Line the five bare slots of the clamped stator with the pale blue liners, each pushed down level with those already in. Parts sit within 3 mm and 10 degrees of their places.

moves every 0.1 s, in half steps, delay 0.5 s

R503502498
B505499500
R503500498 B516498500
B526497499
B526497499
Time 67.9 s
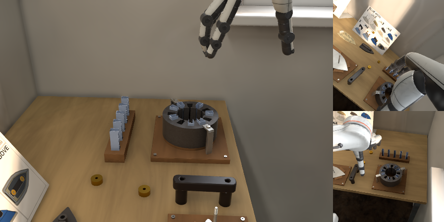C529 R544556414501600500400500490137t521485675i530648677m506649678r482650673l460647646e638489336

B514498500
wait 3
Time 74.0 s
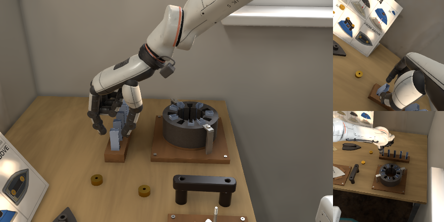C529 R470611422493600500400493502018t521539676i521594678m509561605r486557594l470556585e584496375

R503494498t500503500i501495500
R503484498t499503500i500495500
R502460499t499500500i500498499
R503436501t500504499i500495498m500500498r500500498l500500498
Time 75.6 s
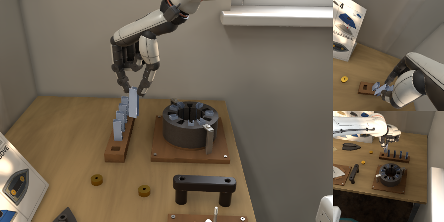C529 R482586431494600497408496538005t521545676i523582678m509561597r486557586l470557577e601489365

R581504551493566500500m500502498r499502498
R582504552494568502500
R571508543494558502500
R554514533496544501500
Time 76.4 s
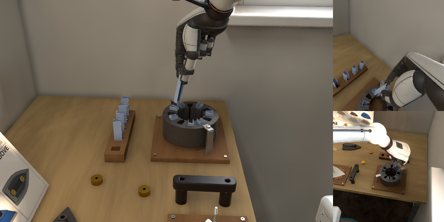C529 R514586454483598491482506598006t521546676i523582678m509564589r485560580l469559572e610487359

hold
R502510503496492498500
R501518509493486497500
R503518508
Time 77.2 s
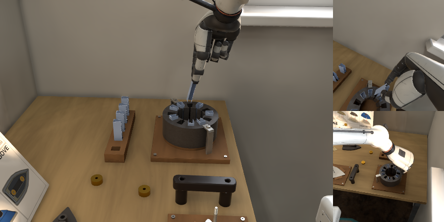C529 R522589459481598492502509600006t521546676i523582678m509564589r485560579l469559572e609487361

R509502503
R502502499503500498500
R494504492506500491500
R484508484512500482500
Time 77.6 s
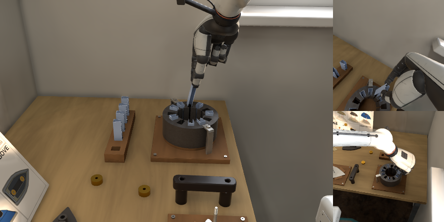C529 R522592460483598489498511599006t521546676i523582678m509564589r485560579l469559572e607488363

R476512480517500476500
R478520482517500479500
R485526486511500485500
R497536492
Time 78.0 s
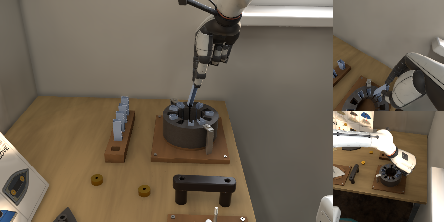C529 R523593461483598489498511599006t521546676i523582678m509564589r485560579l469559572e607488363

R501538497
R503538498
R503530498
R503520498
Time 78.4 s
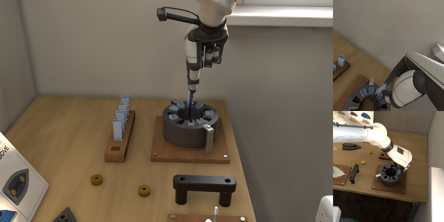C529 R519595458498600500499500600006t521546676i523582678m509564589r485560579l469559572e602489365

R503510498t502507499
R503504498
hold
hold
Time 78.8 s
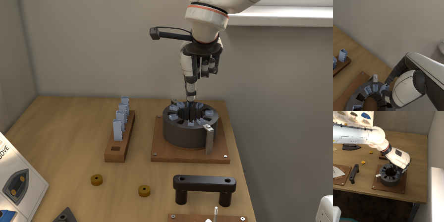C529 R518603458501600502499498600006t521546676i523582678m509564589r485560579l469559572e598490367

hold
R502498496t500504499i500497499
R503498493t499500500i500499500
R503498493t500499500i500501500
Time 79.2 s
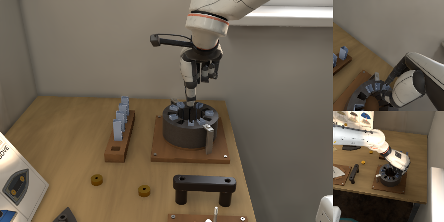C529 R518606458501600502499498600006t522546677i523582678m509564589r485560579l469559572e597490368

R502498496t500498500i500501500
R501494497t501497500i500502500
R502490499i500502500
R503484501t500492500i499511500m500498506r500500504l501498504
R503482505t499491500i499513500m500499506r500498505l500498504
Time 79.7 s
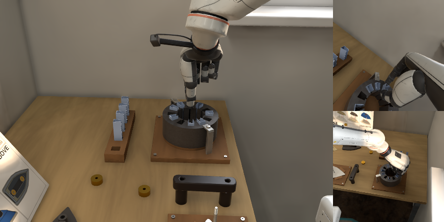C529 R518606457501600502499498600007t522545677i523583678m509564589r485560579l469559572e597490368

R503486515t499494500i499510500m500499511r501496506l501497508
R504492527m500500506r500498507l500499505
R502498530m499501505l501500504
R501504526m499500503r500501505l501500502
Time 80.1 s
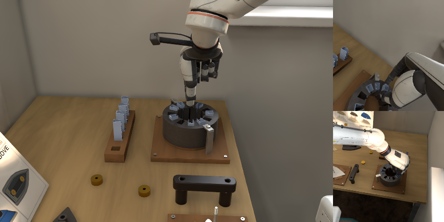C529 R518605457501600502499498600011t523542677i523585678m509564589r485560579l469559572e598490367

R501510516m500500503r500500503l501500502
R503516505m500500503r500500503l500500502
R502514499m500500503r500500502l500500502
R503510498
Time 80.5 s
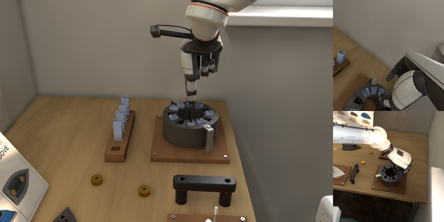C529 R518602460501600502499498600024t522535677i522598678m509562598r486557586l469556579e598490368

R503506498l501499501
Rm500500501
R502506496502500499500
hold
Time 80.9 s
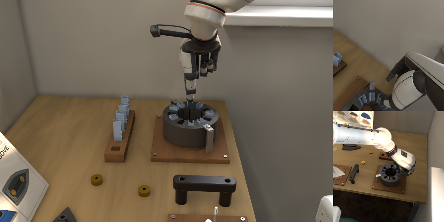C529 R518604465501600501499499600025t522534677i522599678m509562603r486557592l469556583e596491371

hold
R503500498
R503494498
R498484494502496499500
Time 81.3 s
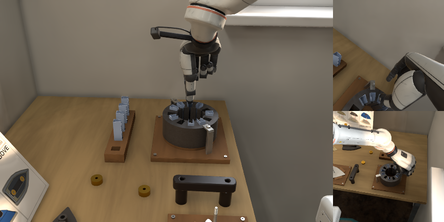C529 R518605465501600501499499600025t521535677i522599678m509562605r486557593l470555584e595491371

R489476488502488499500
R471482476501470497500
R452494465504452495500
R434500453505438494500
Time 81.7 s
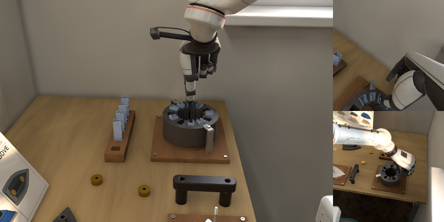C529 R518604465501600502499498600024t521535677i522599678m509562605r486557593l470555584e595491371

R425500445505430494500
R426500446507430495500
R430500448506434498500
R440500456504442499500
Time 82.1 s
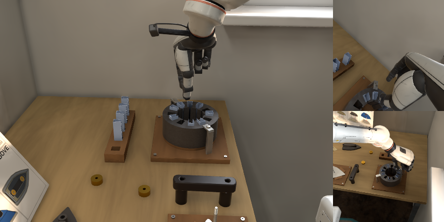C529 R513601462503600503482498598024t521535677i522599678m509562605r486557593l470555584e597490369

R451500461504450499500
R456500465503456501500
R458500468504460502500
R462500470504462502500
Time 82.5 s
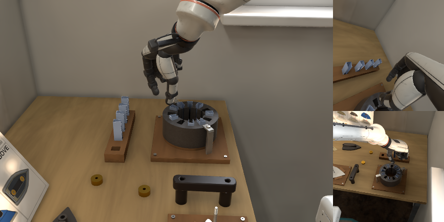C529 R497601451506599510436496576024t521535677i522599678m509562605r486557594l470555584e596490367

R462502470502462503500
R462502470502462503500
R462504470502462503500
R466510472502466503500
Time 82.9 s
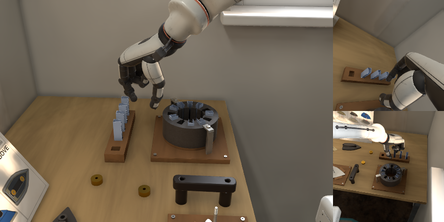C529 R485601443504599516412496547024t521535677i522599678m509562605r486557593l470555584e594491368

R471520476502472503500
R480520482501480502500
R492516491498490501500
R499508496
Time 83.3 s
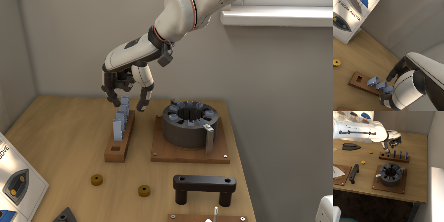C529 R477601438499598520403495523024t521535677i522599678m509562605r486557594l470555584e591492370

R503504498
hold
hold
hold
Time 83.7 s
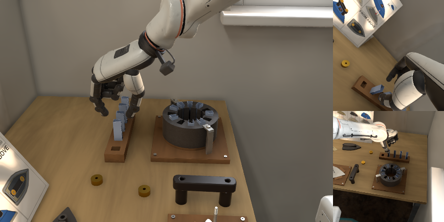C529 R470605433494597522400494501024t521535677i522599678m509562605r486557594l470555584e587494372

R503506498t500505500i500495500
R503512498
R503518498t500505500i500494500
R503520498t500505500i500494500
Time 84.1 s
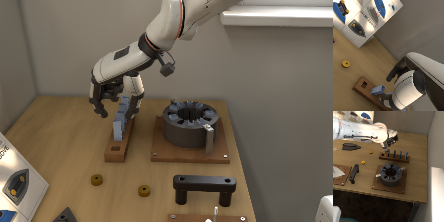C529 R470605433494598521400494501024t521535677i522599678m509562605r486557593l470555584e586494373

R503518498t500504500i500494500
R503514498t500504500i500494500
R503508498t499504500i500494500
Rt499505500i500494500
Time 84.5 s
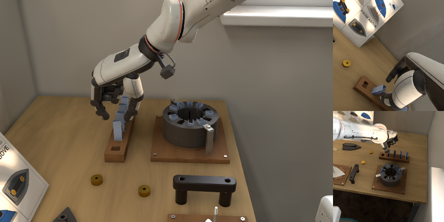C529 R470607433494598521400494501018t522539677i522594678m509562605r486557593l470555584e586495373

Rt500505500i501494500
Rt500502499i500497499
Rt501505498i501494497m500500498r500500498l500500499
R502500499t501508498i501492497m500499495r500500496l501500496
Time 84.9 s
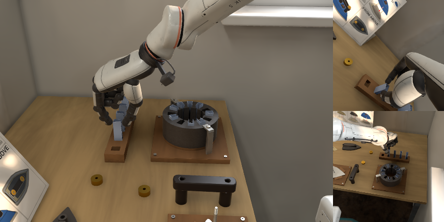C529 R470611433494598521400494501009t522544677i522587679m509562605r486557594l470555584e584495374

R502494499t501508498r500500496l501501496
R503484498m500500495r500500496l501501496
R503458498m500500495r500500496l501501496
R503436498r500501496
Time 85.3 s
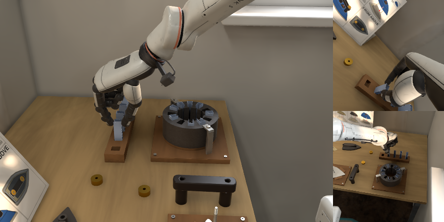C529 R470611433494598521400493501006t521546677i522584679m509562605r486557593l470555584e584495374

R506420498500504500500m500500496r500501496l500501497
R512418499500510500500m500500496r499501496l500501497
R518434502499522498500
R525454505496532498500m500500496r499501497l500501497
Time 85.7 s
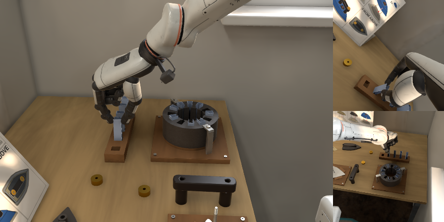C529 R470608433494598521400493501005t521547677i522583678m509562599r486557588l470556579e585495374

R531474506496536498500
R533486506498538497500m500501497r500502498l500501498
R533496506498540497500
R533498506498542497500m500502498r500502498
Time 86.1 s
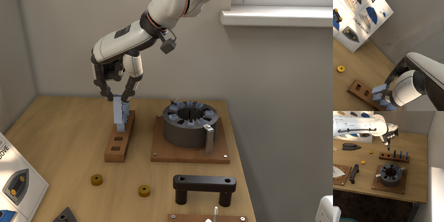C529 R472591434494598521400493506005t521547677i522583678m509562594r486558583l470558575e591492370

R539502507496548498500
R542500512496552498500
R549500515496560498500
R555502513496566498500
